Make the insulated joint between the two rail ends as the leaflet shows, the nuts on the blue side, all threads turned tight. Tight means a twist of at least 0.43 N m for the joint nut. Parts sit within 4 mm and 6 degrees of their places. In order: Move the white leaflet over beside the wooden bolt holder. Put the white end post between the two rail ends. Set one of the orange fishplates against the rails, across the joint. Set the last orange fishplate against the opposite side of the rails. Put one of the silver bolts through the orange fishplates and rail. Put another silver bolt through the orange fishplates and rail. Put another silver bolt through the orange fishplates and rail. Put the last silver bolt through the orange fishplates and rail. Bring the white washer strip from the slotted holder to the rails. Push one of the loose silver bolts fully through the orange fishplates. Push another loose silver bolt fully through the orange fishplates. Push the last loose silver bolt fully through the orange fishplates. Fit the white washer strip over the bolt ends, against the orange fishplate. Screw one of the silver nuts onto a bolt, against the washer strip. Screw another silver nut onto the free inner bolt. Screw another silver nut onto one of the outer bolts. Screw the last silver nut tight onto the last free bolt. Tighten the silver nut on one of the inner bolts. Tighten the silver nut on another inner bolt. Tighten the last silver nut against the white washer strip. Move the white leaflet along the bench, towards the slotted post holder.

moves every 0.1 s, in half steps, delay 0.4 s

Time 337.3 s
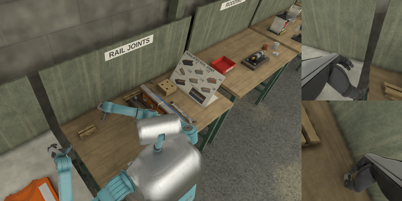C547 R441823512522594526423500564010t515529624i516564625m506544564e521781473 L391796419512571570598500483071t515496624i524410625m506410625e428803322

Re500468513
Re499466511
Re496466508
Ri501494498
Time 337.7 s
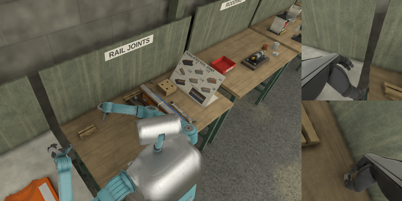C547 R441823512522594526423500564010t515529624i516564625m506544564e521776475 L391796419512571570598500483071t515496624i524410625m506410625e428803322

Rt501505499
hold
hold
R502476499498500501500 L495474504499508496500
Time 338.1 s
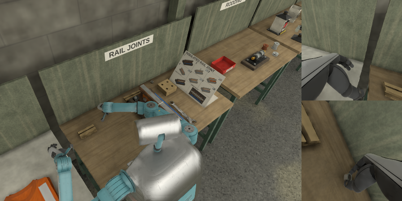C547 R441824512522594526423500564010t515529624i516564625m506544564e521769478 L391796419512571570598500483071t515496624i524410625m506410625e428803322

R504452499498500504500e512470518 L492444509497514490500
R508432501497500505500 L498418501490510488500
R516424500492500509500 L509418492484500487500
R527408498487498516500 L510462497491486492500
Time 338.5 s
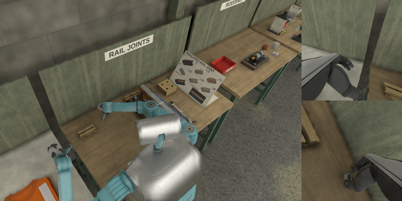C547 R441823512522594526423500564010t516528624i516563625m506544564e521768478 L391796419512571570598500483071t515496624i524410625m506410625e428803322

R541396500482498525500t500506499i500493498m500501500 L507516505503478500500
R557392503475498533500t500508499i500492498m500501499e603470563 L501536502512490511500
R571398504469496541500t501510498i501490497e625482561 L496530493512504518500
R588408506464496548500t501512497i502489497 L496516493507508515500
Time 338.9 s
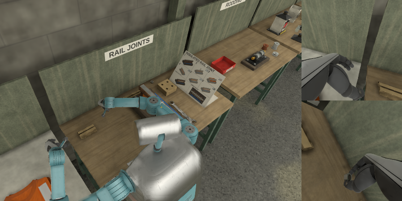C547 R442811512518596523423499564010t516528624i516563625m506544564e526761483 L391782419522574564597491478071t515496624i524410625m506410625e418792328

R599426507461496553500t501513496i502488496
R589452507466496546500t501514496i502486496 L501500502500500500500
R568474507472496536500i502486495
R537490504484496521500
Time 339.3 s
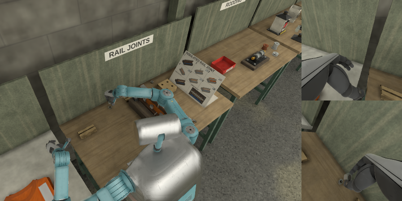C547 R452789511495600508423491563010t515529624i515563625m506545563e547755495 L391786419513571569599497484071t515496624i524410625m506410625e421796324

R514498501
Rt500509498i501491498
Rt500505499i501495499
hold
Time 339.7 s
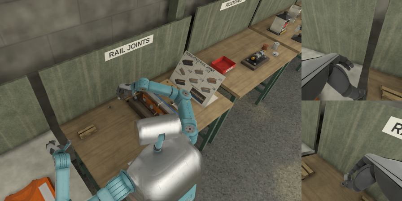C547 R469777511462591485426480564010t515529624i515563625m506545563e575761500 L391786419512571570598500483071t515496624i524410625m506410625e422797323

hold
hold
hold
hold
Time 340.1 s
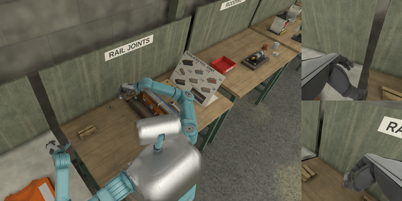C547 R471777511459590482426480564010t515529624i515563625m506545563e578762499 L391786419512571570599500483071t515496624i524410625m506410625e422797323

B499497500
B497488500
B494476500
L505498503 B491464499
B488454499
B486446499
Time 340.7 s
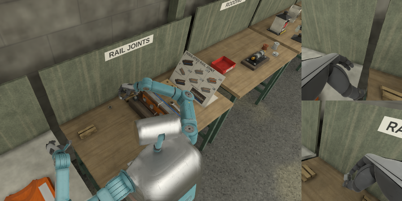C547 R471777512460590482426480564011t515529624i516564625m506545563e578762500 L391787419512571570599500483071t515496624i524410625m506410625e423797323

B485442500
B485441500
B485442499
B486446499
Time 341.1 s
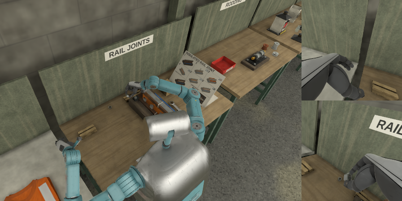C547 R485777518460590482426480564011t515529624i516564625m506545563e592762506 L405787426513571569598500482071t515496624i524410625m506410625e436797330

B488452499
B490461499
B493472500
B496484500
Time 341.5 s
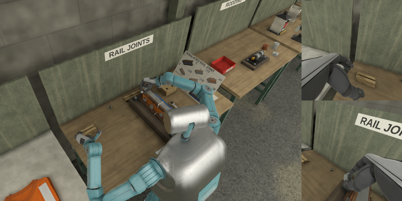C547 R510777530459590482426480564011t515529624i516564625m506545563e617762518 L430787438513571569598500482071t515496624i524410625m506410625e461797342

hold
hold
R507500499497500505500 L505480522507502496500 B500500500
R520498502493498511500 L518458547515504493500
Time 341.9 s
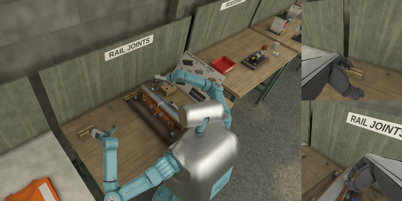C547 R527777538459589482426480565011t515529624i516564625m506545563e634762526 L447786446512571569598500482071t515496624i524410625m506410625e477797350

R529500507490498513500 L549446560512502495500
R529502504489498515500 L575450557507500499500
R533506502487498519500 L594462555504500505500
R537508504485498520500 L603476556501502507500
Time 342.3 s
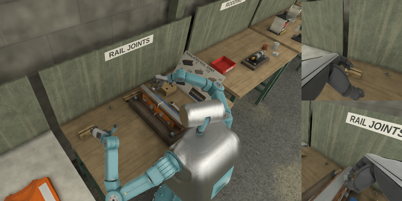C547 R528777538458589481427479565011t515529624i516564625m506545563e636762526 L448785448514569571598499482071t515496624i524410625m506410625e478797353

R538512505484498521500 L602490561501504507500
R535516502485496523500 L597504568502508506500
R535520502485496523500 L591516573503514503500
R534522503484498521500 L585526578504518502500
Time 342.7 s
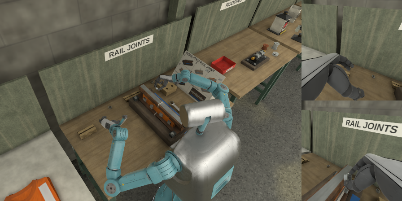C547 R534777539449582474428476565011t515529624i516564625m506545563e646765524 L463775460515565575598500481071t515496624i524410625m506410625e474796368

R534526503484498521500 L576536583507522499500e531526547
R531532500484498521500 L568544586509526495500e533530530
R528536500485498523500 L557552588512530493500e535534515
R526538500487496521500 L548560590517534489500e535536505
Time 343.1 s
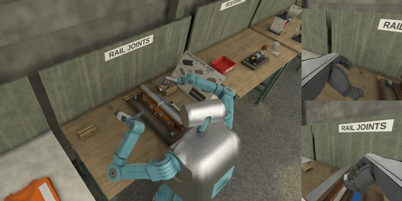C547 R542780539437569464431472567011t515529624i516564625m506545563e657769521 L484775474516565575597504475071t515496624i524410625m506410625e477799388

R519542498487496519500 L538570590519538485500e530534496
R513544494487498519500 L528576588520540481500e523524497
R508544491488498517500 L518574578522540477500
R504544489490498513500 L509568565521536478500
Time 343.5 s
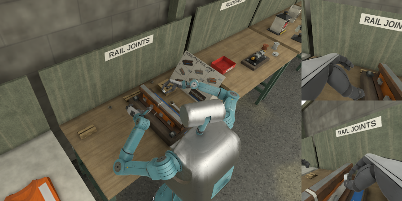C547 R548785539428554456435469569011t515529624i516563625m506545563e665774516 L500784492531559574591504458071t515496624i524410625m506410625e484804396

R495540488494498508500 L506544545516524484500
R491534486495500507500 L507520528509510492500
R489526486 L512506518
R488518489498500501500 L514502517
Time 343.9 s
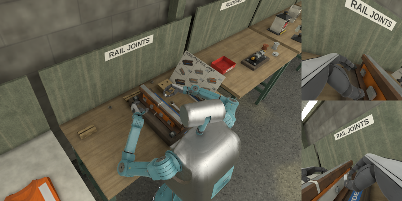C547 R551794538422539451438466571011t515529624i516563625m506545563e666786510 L509798511559544568575500434071t515496624i524410625m506410625e489809396

R490514490 L517500517
R492510494 L516500516
R496506495 L510500510
hold
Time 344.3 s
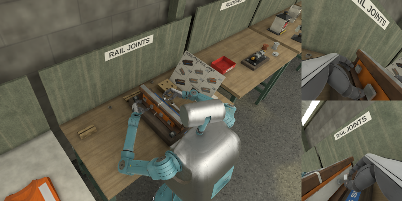C547 R550801535420533449440466572011t515529624i516563625m506545563e664795506 L512804518569535563567500426071t515496624i524410625m506410625e490808399

hold
hold
hold
hold
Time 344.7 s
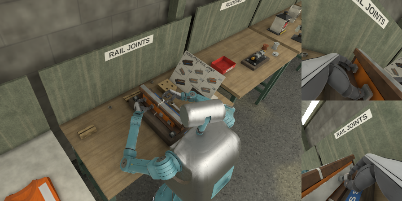C547 R548803534420533449440466572011t515529624i516563625m506545563e663797506 L515804521569535564568500426071t515496624i524410625m506410625e492809403

R500498500
hold
hold
hold
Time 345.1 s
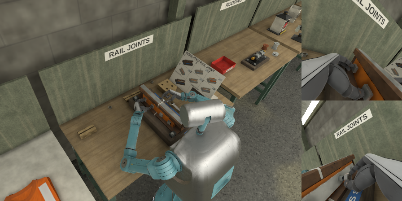C547 R548803534421533449440466572011t515529624i516563625m506545563e663797506 L515804521569535564568500426071t515496624i524410625m506410625e492809403

hold
hold
hold
R500500500500500503500
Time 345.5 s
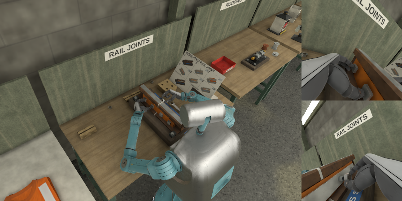C547 R548803534421533449440466572011t515529624i516563625m506545563e663796506 L515804521569534564568500426071t515496624i524410625m506410625e492809403

Re494518489
R500500500500500500500e489530483
Re485536479
Re480538475
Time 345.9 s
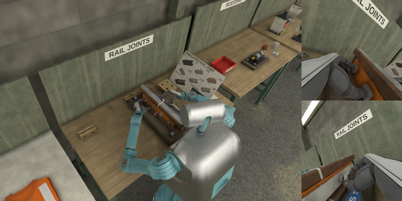C547 R548803534420533449440466572011t515529624i516563625m506545563e663796506 L515804521569534564568500426071t515496624i524410625m506410625e492809403

Re478538474
hold
hold
hold
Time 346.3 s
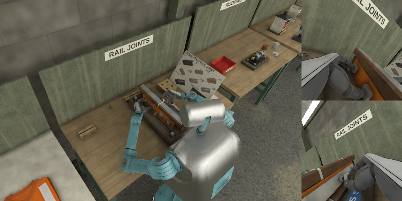C547 R548803534420532449440466572011t515529624i516563625m506545563e661802503 L515804521569535564568500426071t515496624i524410625m506410625e492809403

hold
R496500498
R491502495
R489502493497500500500
R489502493
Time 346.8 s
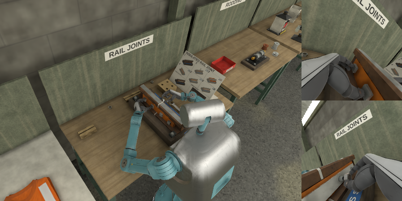C547 R548803534420532449440466572011t515529624i516563625m506545563e658807499 L515804521569535564568500426071t515496624i524410625m506410625e492809403

R491500495
R492500494
R491500492 Lt501500501
R491500492
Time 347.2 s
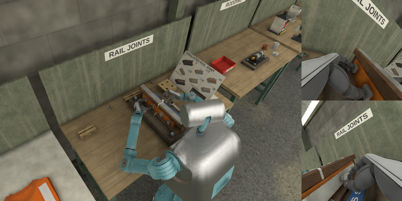C547 R546803533420532449440467573011t515529624i516563625m506545563e657807499 L515804521569534564568500426071t515496624i524410625m506410625e492809403

R491500492
R491500492
R492500494
hold
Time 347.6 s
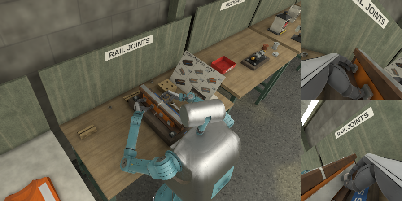C547 R544803531420532449440467573011t515529624i516563625m506545563e657807500 L515804521569535564568500426071t515497625i524410625m506410625e492809403

Rt502506499i501493498m500500501 Lt501499499
Rt502508498i501491497
Rt502509498i501490497m500499500
Rt502511497i502489497m500500499
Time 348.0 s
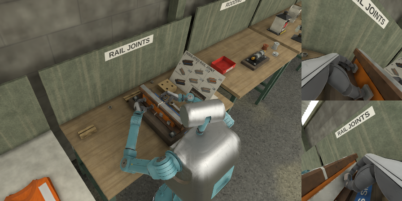C547 R543803530420532449440467573011t515529624i516563625m506545563e656807500 L515804521569534564568500426071t515497625i524410625m506410625e492809402

Rt501506498i501494498 Lt501500500
R500500500493500495500t501509498i501492498
R500500500483498486500t501510497i501490497
R498498501474500478500t502509498i501492498
R498500501468500474500t502506499i501495499 Lt501500501
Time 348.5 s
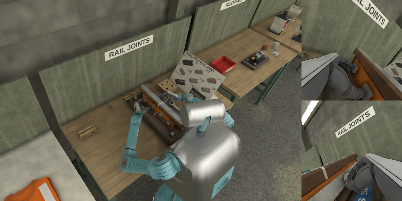C547 R543804530420532449440467573010t515529624i515563625m506545563e656807500 L515804521569535563568500426071t515496624i524410625m506410625e492809402

R498500501468500474500t502507498i501493498
R498500501470500473500t502509498i501491497
R498500501470500473500t502510498i501490497 Lt501500500
R498500501470500476500t503512497i502489497
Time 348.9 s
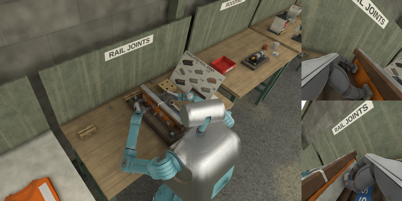C547 R543803530424533445437481575010t514529624i515563625m506545563e658801505 L515804521569534563568500426071t515496624i524410625m506410625e492809402

R500500503475500479500t503514496i502487496
R504500505487500487500
R504498505t502512497i501489497
R504498505t502510498i502490497
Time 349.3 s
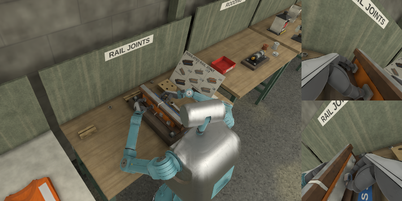C547 R543804530430533437436510576010t515528624i515563625m506545563e658793511 L515804521569534563568500426071t515496625i524410625m506410625e492809402

R504500505t502511497i502488496
R504500505t502513497i502487496
Rt502514496i502486495
Rt501515496i502485495 Lt499500500
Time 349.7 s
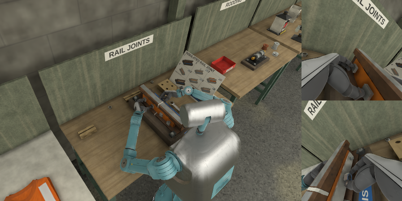C547 R543804530433532433438525574010t515529624i515563625m506545563e656790513 L515804521569534564568500426071t516496625i524410625m506410625e492809403

hold
R503498503510504510500t501508498i501492498
R500498497533508527500t500501500i500499500
R501496494542510533500t500499500i500501500
R501498494526506520500t500498500i500501500
R502492493t500498500i500502500
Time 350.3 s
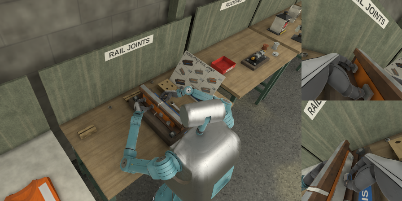C547 R543804530433533433438524574010t515529624i515563625m506545562e656790513 L515804521569534564568500426071t515496625i524410625m506410625e492809403

R511478485t500497500i500502500
R516488482i500502500 Lt501500500
R510528487i501499499
R495550504
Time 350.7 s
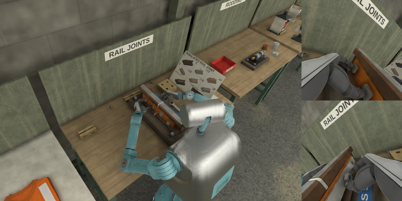C547 R543803530424534444440498580013t515527624i515565625m506545562e660794509 L515804521569534564568500426071t515496624i524410625m506410625e492809403

R476542527
R468498537i500494499
R479458522i500499500m500499504
R503448497m500499506
